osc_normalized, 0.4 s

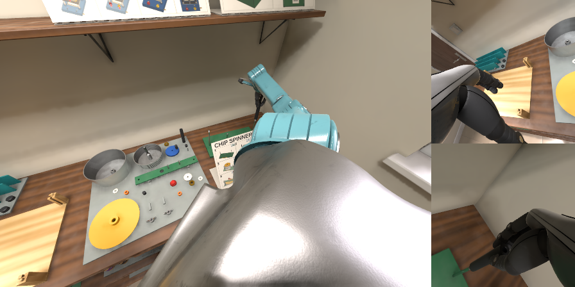R 178 -824 261, 0 0 -100, -33 -94 0, 10, tips 15 35 124, 24 59 126, 6 61 125. L 467 152 345, 0 0 -100, -100 0 0, 96, tips 15 12 123, 21 -106 124, 4 -106 125. Base. Head -62 47. Camera 58 -70 714, 32 -60 -73, -88 -47 0

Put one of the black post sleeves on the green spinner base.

[0.005, 0.002, -0.052, 0.000, 0.000, 0.000, 1.00, 0.000, 0.000, 0.000, 0.000, 0.000, 0.000, 0.000, 0.000, 0.000, 0.000, 0.000, 0.000, 0.000, 0.000, 0.000, -1.00, 0.000, 0.000, 0.000, 0.000, 0.000, 0.000, 0.000, 0.000, 0.000, 0.000, 0.000, 0.000, 0.000, 0.000]
